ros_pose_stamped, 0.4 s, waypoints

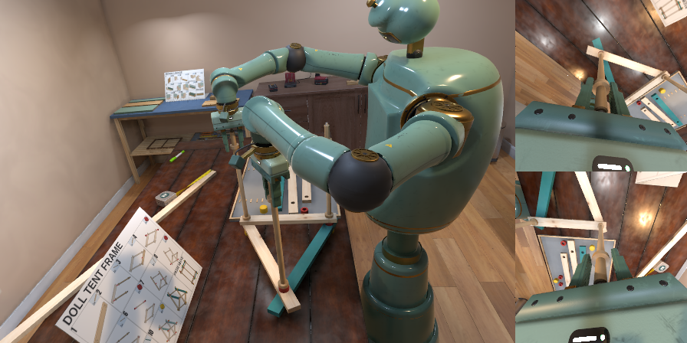R 537 -68 371, 0 0 -100, 96 29 0, 37. L 386 248 371, 0 0 -100, 51 -86 0, 29. Base. Camera 292 934 825, 15 -86 -48, -99 -11 -12
right_pose: {position: {x: 0.5365, y: -0.0678, z: 0.3711}, orientation: {x: 0.596, y: 0.803, z: 0.000, w: 0.001}}
right_gripper: {position: 0.0366}
left_pose: {position: {x: 0.3860, y: 0.2481, z: 0.3712}, orientation: {x: -0.965, y: -0.263, z: -0.001, w: 0.001}}
left_gripper: {position: 0.0286}
base: {forward: 0.0000, left: 0.0000, turn_left: 0.000}

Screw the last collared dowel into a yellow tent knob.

right_pose: {position: {x: 0.5365, y: -0.0677, z: 0.3715}, orientation: {x: 0.174, y: 0.985, z: 0.000, w: 0.001}}
left_pose: {position: {x: 0.3854, y: 0.2478, z: 0.3714}, orientation: {x: -0.964, y: -0.267, z: -0.002, w: 0.002}}
left_gripper: {position: 0.0189}
base: {forward: 0.0002, left: 0.0002, turn_left: 0.000}
